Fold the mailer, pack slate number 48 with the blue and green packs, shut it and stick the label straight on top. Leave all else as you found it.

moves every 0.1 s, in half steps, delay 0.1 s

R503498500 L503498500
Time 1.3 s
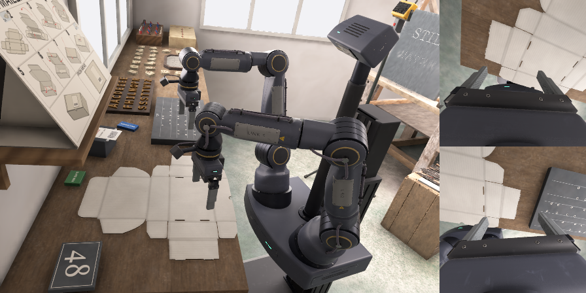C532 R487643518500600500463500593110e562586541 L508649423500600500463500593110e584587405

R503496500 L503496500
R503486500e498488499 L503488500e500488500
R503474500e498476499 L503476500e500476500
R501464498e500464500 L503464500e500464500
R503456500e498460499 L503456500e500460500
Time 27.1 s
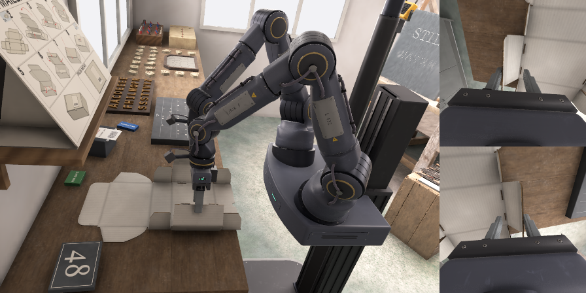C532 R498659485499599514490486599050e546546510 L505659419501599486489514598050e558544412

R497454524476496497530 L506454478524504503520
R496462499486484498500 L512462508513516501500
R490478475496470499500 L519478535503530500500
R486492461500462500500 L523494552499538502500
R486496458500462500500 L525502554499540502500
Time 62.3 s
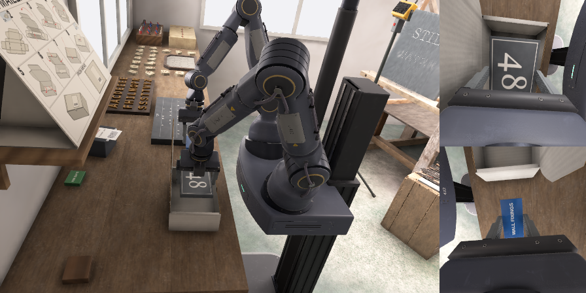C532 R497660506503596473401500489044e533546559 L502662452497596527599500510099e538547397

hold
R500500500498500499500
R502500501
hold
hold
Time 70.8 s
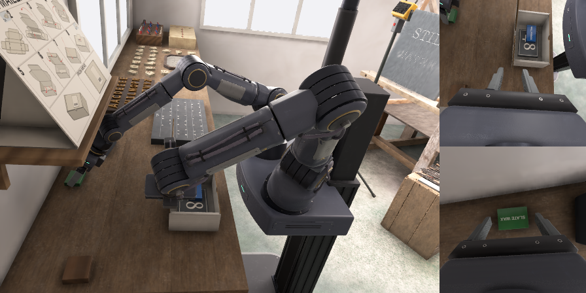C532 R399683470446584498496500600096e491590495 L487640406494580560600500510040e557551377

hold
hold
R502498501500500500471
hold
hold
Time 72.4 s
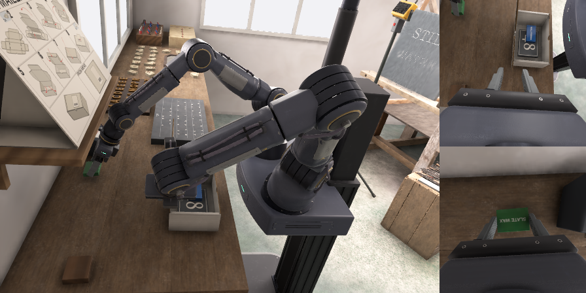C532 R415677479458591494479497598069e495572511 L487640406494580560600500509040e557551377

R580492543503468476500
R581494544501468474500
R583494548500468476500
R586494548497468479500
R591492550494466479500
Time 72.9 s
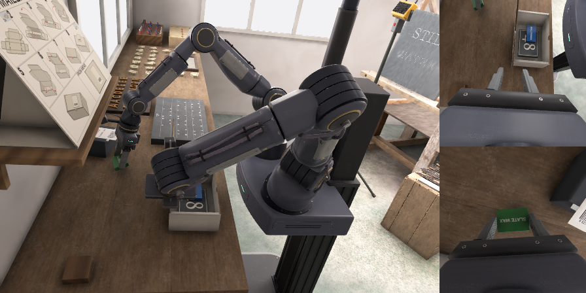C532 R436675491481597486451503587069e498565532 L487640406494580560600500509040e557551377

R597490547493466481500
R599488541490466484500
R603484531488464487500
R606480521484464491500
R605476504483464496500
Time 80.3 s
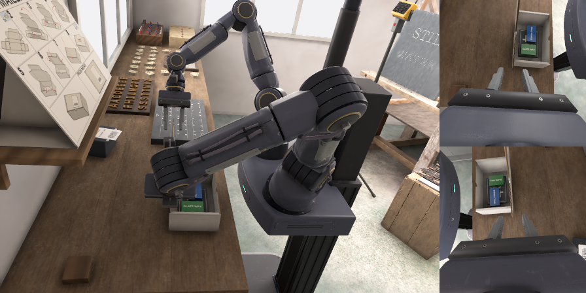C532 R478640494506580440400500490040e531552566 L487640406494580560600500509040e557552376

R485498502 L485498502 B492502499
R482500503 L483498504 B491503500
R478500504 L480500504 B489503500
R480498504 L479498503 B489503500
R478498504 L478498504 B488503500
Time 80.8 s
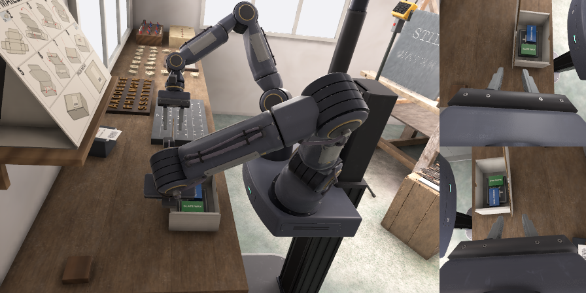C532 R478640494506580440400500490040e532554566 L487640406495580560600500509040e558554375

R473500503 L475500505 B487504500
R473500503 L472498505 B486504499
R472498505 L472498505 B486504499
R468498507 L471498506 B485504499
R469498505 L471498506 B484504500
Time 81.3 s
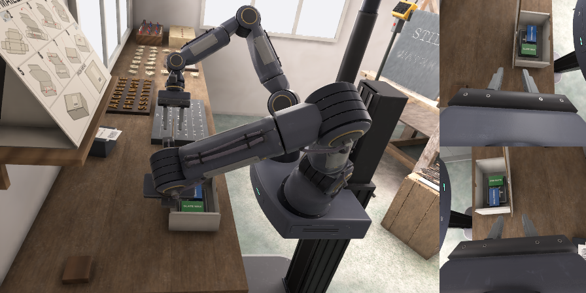C532 R477640494506580440400500490040e534557564 L486640406495580560600500509040e559557373

R469498505 L469498505 B484504500
R469500505 L469498505 B484505500
R468500507 L466498505 B484505499
R466498505 L466500505 B483505499
R466498505 L466500505500498500500 B483504499
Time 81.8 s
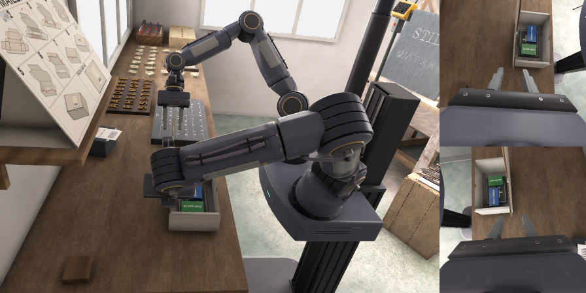C532 R477640494506580440400500491040e538561562 L486640406495580560600500509040e561561371

R468498504 L468498507 B483504500
R466498505 L468498507 B483505500
R465500507 L466498505 B483505499
R468498504 L470498503 B483505499
R469498505 L469498505 B484504500
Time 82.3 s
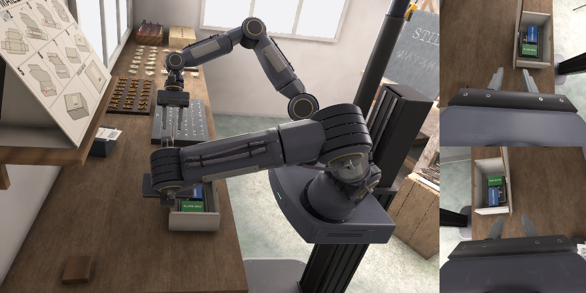C532 R477640494506580440400500491040e541565559 L486640406495580560600500509040e563565371

R468500507 L468500507 B484504500
R471498506 L472498505 B485504499
R472500505 L472498505 B486504499
R473498503 L472498505 B486504500
R475498502 L475498505 B487504500
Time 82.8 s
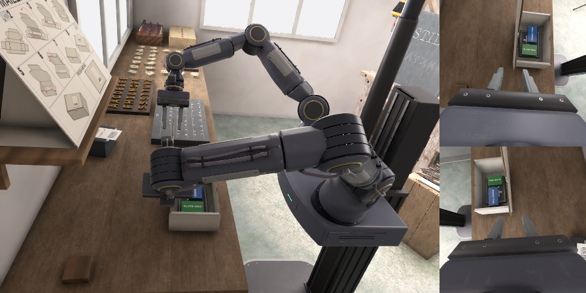C532 R477640495506580440400500491040e544570556 L485640406495580560600500509040e564570371

R476498503 L476498506 B487504499
R479500506 L479498503 B489503499
R480500504 L480500504 B490503500
R480500504 L480500504 B490503500
R485498502500498500500 L485500502 B491502500
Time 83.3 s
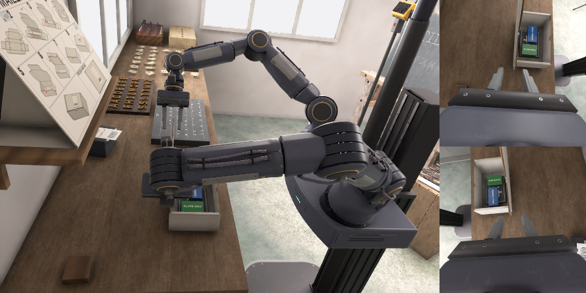C532 R476640495506580440400500491040e546574552 L485640406495580560600500509040e565574373

R487498502 L489496501 B492502500
R487498502 L489498504 B493502500
R490498502 L492500503 B494502499
R494498500 L494498500 B496501500
R496500502 L496498502 B497501500
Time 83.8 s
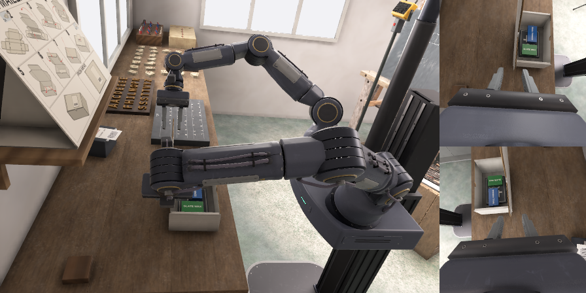C532 R477640495506580440400500490040e548578549 L485640406495580560600500509040e566577374

L497498500
R500498500
hold
hold
hold
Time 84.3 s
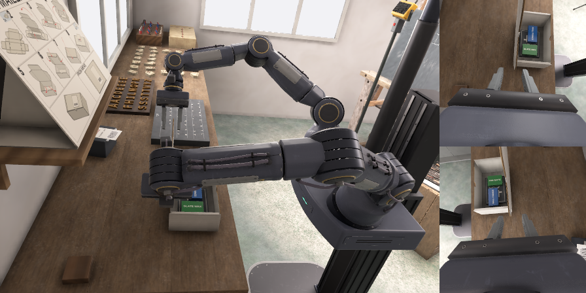C532 R476640494506580440400500490040e548578549 L485640406495580560600500509040e566578374

R511526475487500499500 L504526522507500501500
R518552449477502499500 L506552542511500502500
R519556448476502497500 L504554544511500502500
R516540461480500499500 L505538534509500502500
R510522479489500501500 L506520518506500500500
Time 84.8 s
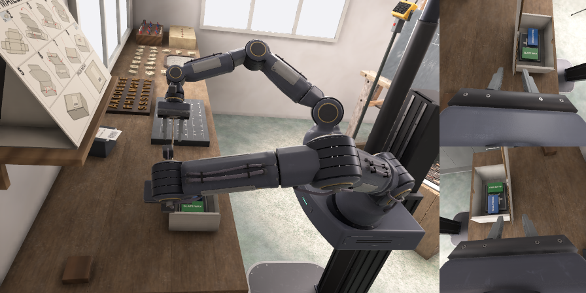C532 R479650485507570429400500491040e546585552 L486649413494575565600500509040e564582372

hold
hold
R503498503500500500460 L503498500499500502460
hold
R503498500
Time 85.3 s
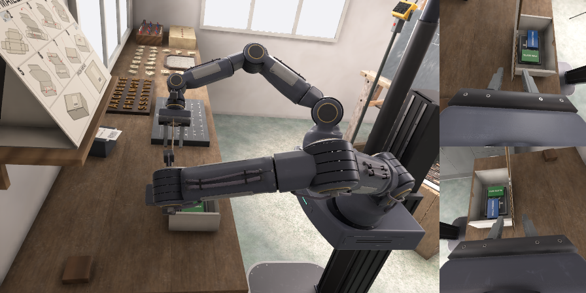C532 R480651484506568427400500491040e546586553 L486651415494574567600500509040e564582372

hold
hold
hold
hold
hold
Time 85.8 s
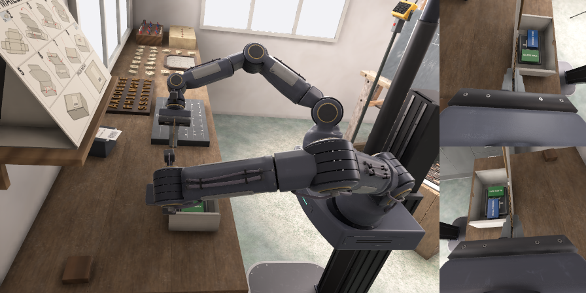C532 R480651484506568427400500491002e546586553 L486651415494575566600500509002e564582372

R503498500500504500500 L503498500500498500500
R507498501500516500500 L507498501500484500500
R510498501500530500500 L511498502500468500500
R513498501500538500500 L516498503502460501500
R514498499500540500500 L513498503500460500500
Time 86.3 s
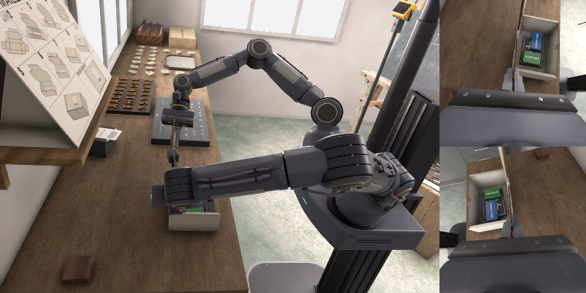C532 R481651484496568427400500506002e549582555 L487651415484575565597500524002e568578370

R513498498500540500500 L513498503501460498500
R513498498500540500500 L513498506501460498500
R511498496500540500500 L513498506500460500500
R511498496500538500500 L513498506500462500500
R511498494500538500500 L512498508500460500500
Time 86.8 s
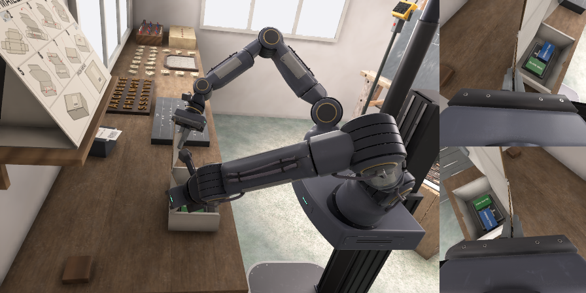C532 R484651483469568433409500542002e558571558 L490651416462574555582500557002e578567370

R511498494500538500500 L511498509500462500500
R511498494500540500500 L511498509500460500500
R509498492501538498500 L511498509500462500500
R508498491501538498500 L509498511500462500500
R509500489501540498500 L508498512500460500500
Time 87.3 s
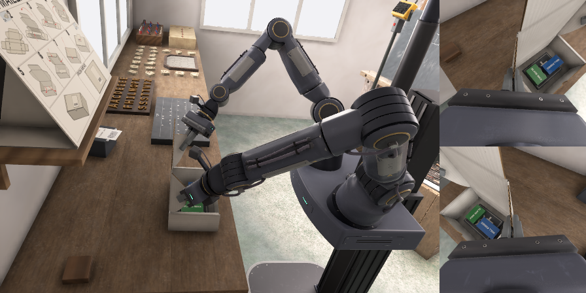C532 R486651481446568451433500574002e563559548 L493651419443574536553500585002e583556379

R509500489500538500500 L508498512500460500500
R508500491500538500500 L505500512500462500500
R506500490500536500500 L505500512501464498500
R506500490501538498500 L505500512501462498500
R506498490500538500500e511482414 L504500514500460500500
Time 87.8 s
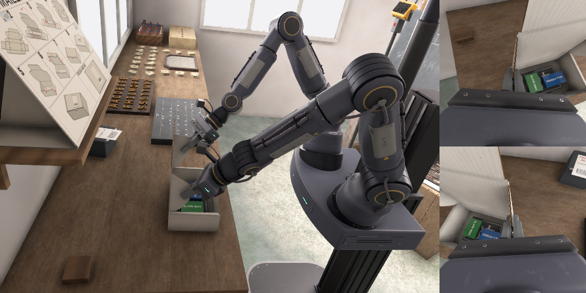C532 R487651479432568474464500593002e566550526 L494651422434574513520500598002e582547402

R506500490500538500500e510490421 L502500513500462500500
R504498490500538500500e510494424 L501502511500462500500
R505500491502536501500 L502502510499464502500
R511506496499522513500 L509508505499476513500
R517510502498508527500 L517514502498490527500
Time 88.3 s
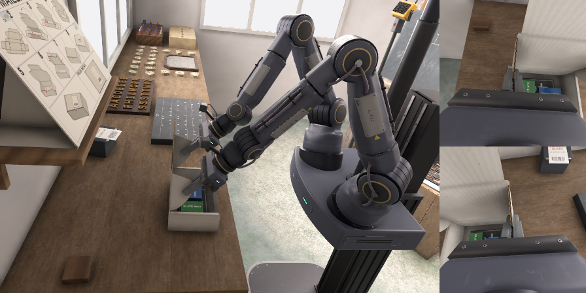C532 R488651477426567496494500600002e568549510 L495651425432573492489500599002e583546429

R520512501498502533500 L521516497495498533500e463518423
R520514501498502533500 L521516497495500533500e457528455
R520514501498500536500 L520518499497500534500
R519516503498500536500 L518518500497498534500
R516516503497502534500 L517520502497498534500
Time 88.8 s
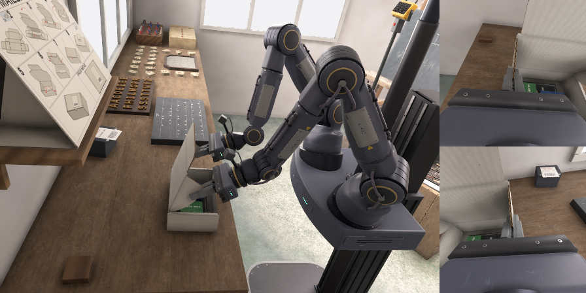C532 R493655477409540494494501600002e559556507 L500655426413548490488499599002e574551418

R516516503497502531500 L517518502497500531500
R511510502499500520500 L511512502497500519500
hold
hold
hold
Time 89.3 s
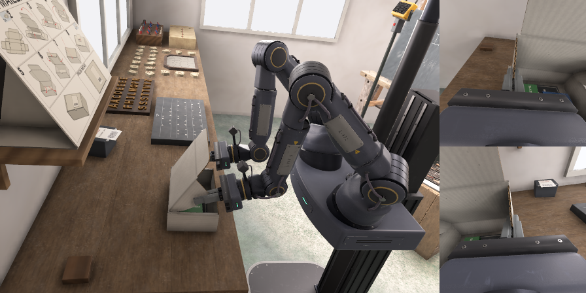C532 R496657477403523493494501600002e550568499 L502658426405531489488499599002e562562423

L503500500500500500538
hold
hold
hold
hold
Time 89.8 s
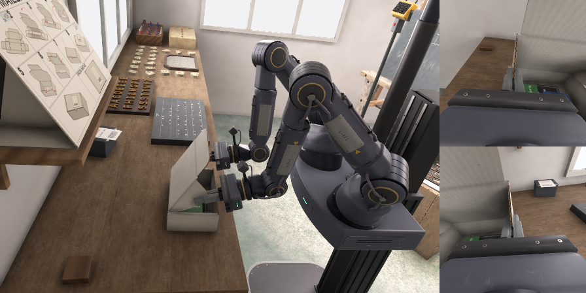C532 R496657477403523494494501600002e550568499 L502658426405531490489499599016e562562423

hold
hold
hold
L514492502498502496500
L537480503496506489500
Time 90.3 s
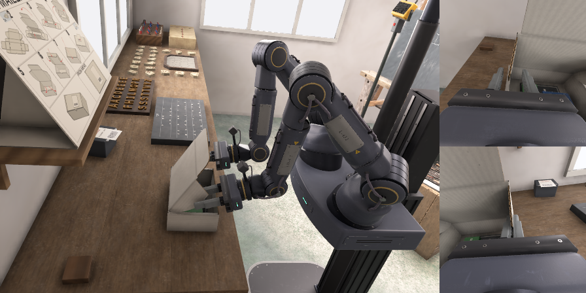C532 R496657477403523494494501600002e551568499 L503658426406532490489499599040e563561422

L544474504493512481500
L534474500490516472500
L520476499491520468500
L514474496491520468500
L508472494489522467500
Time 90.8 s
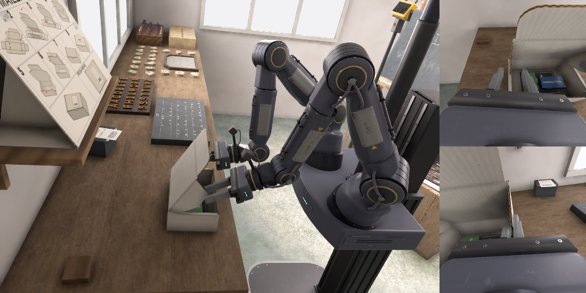C532 R496657477403523494494501600002e550568499 L510652426414550499502507600040e577549416

L504472495489522467500
L501472493492522467500
L500472494493524468500
L498472493492524469516
L497472492492524469500
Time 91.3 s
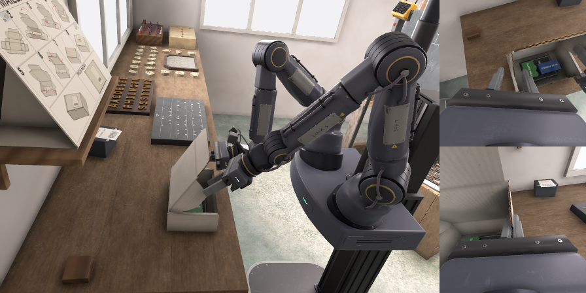C532 R496657477403523494494501600002e550568499 L510644424435575510529512595040e597539409

L495470490494526471500
L495470488494528471500
L495472485492530472500
L494474482493530475500
L491476479494530476500
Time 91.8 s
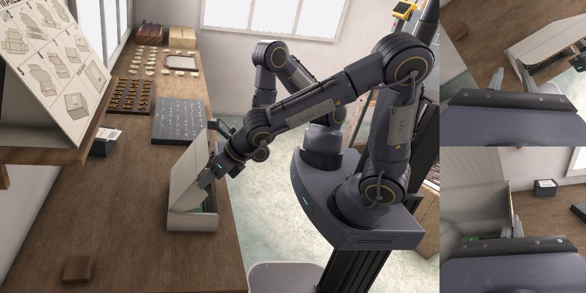C532 R496657477403523494494501600002e550568499 L508637420457589518552508585040e597539407

L487480478493532478500
L480478483491534479500
L477474496490536484500
L475472507491536486500
L476472519489536491500
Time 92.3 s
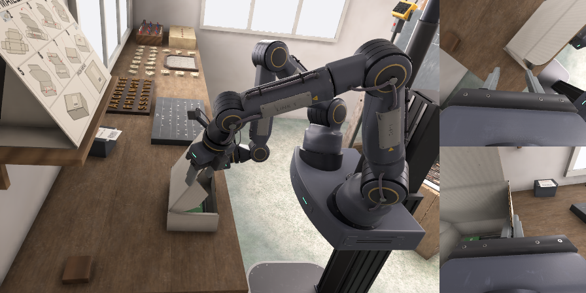C532 R496657477403523494494501600002e550568499 L503630417480596520576502565056e588543406

L478476526487536494500
L483480535487536497500
L486486541484536500500
L490492542483536504500
L493496544482534506500
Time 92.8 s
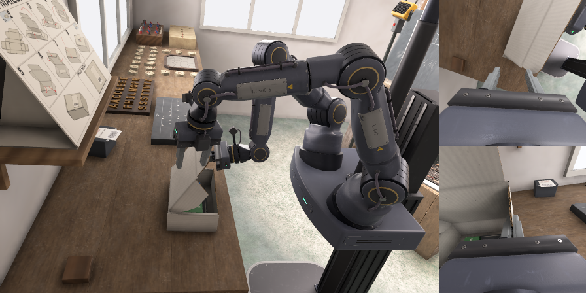C532 R496657477403523494494501600002e551568499 L497626426490599512594506533056e579547412

L493496544479534506500
L494498553481528507500
L495500567485520505500
L506504561489512504500
L521504534e512494523
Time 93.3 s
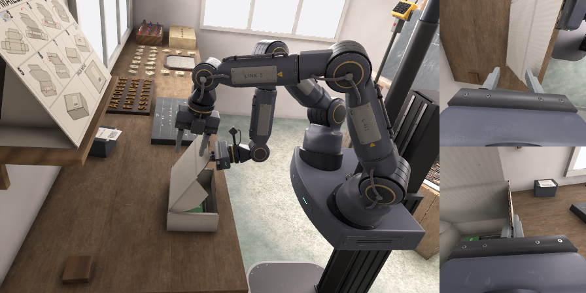C532 R496657477403523494494501600002e550568499 L495625439487599500599513510056e577548420

L533510510500500497500e515490507
L537518503502500491500e507494498
L536528502502500486500e494504498
R500500503500502500500 L531536501502500483500e483512501
R500498503 L524544500501500480509
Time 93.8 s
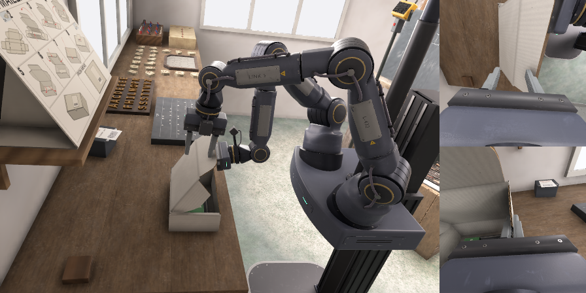C532 R496658477403522493493502600002e550569499 L502630442492600499599508509055e580547423

L511548499503500479500
L503546497502500483500
L501540498499500489500
L497532497500500497500
L493530496
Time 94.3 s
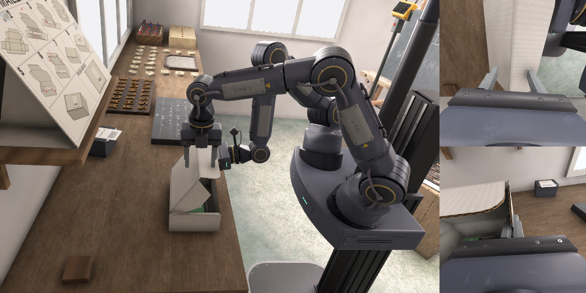C532 R496658477403522493493502600002e550569499 L504640442507600500599493509064e572553424

L490526496499500507494
L490522496498500511500
L490518496498500514486
L491516498498500517500
L494512498498500517480
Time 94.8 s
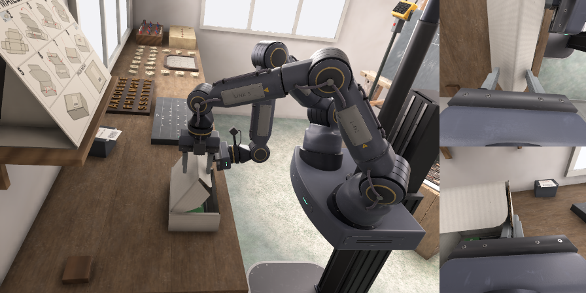C532 R496658477403522493494502600002e550569499 L502645442500600500600500509051e571554425

L501506498499500513500
R503500500500500500530 L504502498499500510500
L504502498499500504497
hold
hold
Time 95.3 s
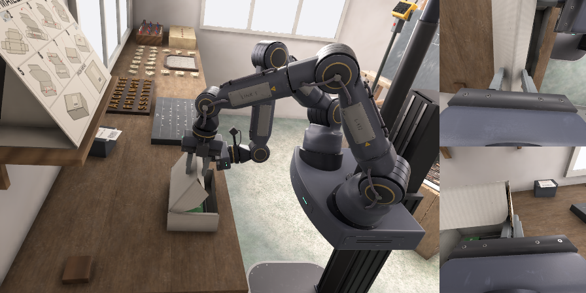C532 R496658477403522494494501600002e550568499 L501646442491600499599509508037e574551425

hold
hold
hold
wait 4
R500498500
R501496498
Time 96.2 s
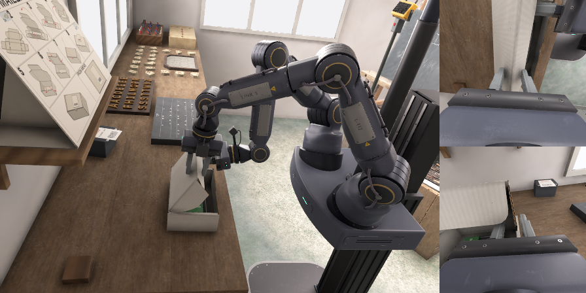C532 R496658477403523494494501600032e550568499 L501646442491600499599509508036e574551425

hold
hold
hold
R536490502
R570482505
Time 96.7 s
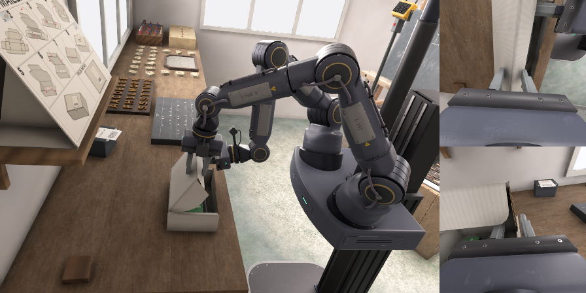C532 R496657477403522494494501600032e550568499 L501646442491600499599509508036e574551425

R585480505
R576482510500502500497
R544498535
R506514561499500502500 L506504500502500501500
R474526570490502502500 L513510501499500510500
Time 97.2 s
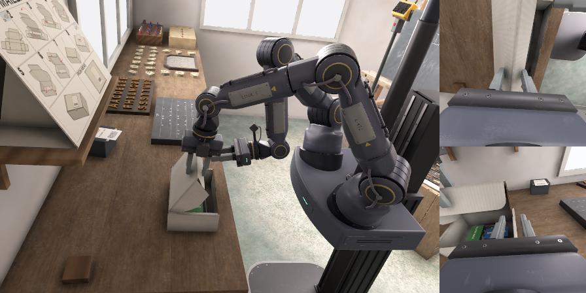C532 R512655482403523494494502600032e553565497 L501646442491600499599509508036e574551425

R456526563480506501500 L520516501499500520503
R447520552472510499500 L526524501496500526500
R445516545466510500500 L528528501497500531500
R443512538465510501500 L526532501497500534500
R440510533465510501500 L526532501495500536500
